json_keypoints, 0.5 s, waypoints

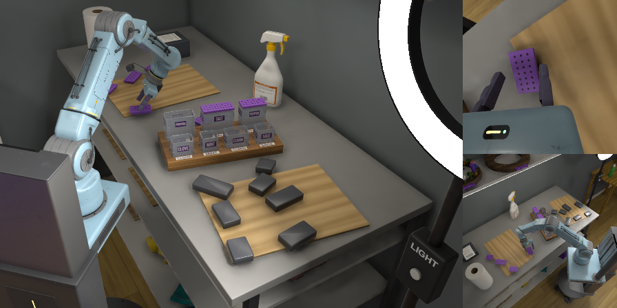R 573 6 50, -25 52 -82, 90 44 0, 61. Base. Camera -869 -665 936, 79 17 -59, 23 -97 3
{"arm": {"points": [603.5, -56.1, 148.2, 536.5, -11.9, 50.1, 609.6, 24.2, 50.3]}, "base": [0.0, 0.0, 0.000]}

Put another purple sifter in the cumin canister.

{"arm": {"points": [599.0, -57.8, 130.5, 550.0, -5.5, 32.1, 587.1, 12.8, 32.1]}}
